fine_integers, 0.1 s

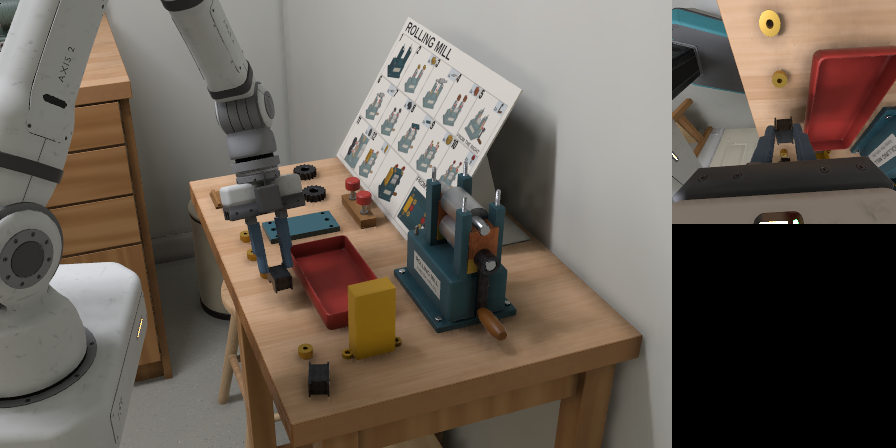R 351 235 909, 14 -39 -91, 95 32 1, 26. Base. Camera 396 -794 1551, 4 87 -49, 100 -6 -3
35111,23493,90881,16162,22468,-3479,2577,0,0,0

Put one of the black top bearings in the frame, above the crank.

38555,23403,94577,17993,21555,-3370,10,20,1,1
